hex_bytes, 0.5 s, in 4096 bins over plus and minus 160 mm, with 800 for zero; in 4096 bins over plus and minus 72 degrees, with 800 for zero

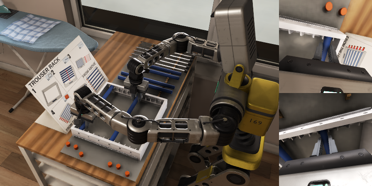R -29 1003 980, 0 100 -1, 92 0 -40, 19. L -270 1001 818, -14 99 7, -91 -15 39, 19. Base. Camera 1063, -1 70 71, 100 2 0

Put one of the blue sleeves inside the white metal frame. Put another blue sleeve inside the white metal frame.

8008028137FC810802B188027FD81880180A802B1E800800800
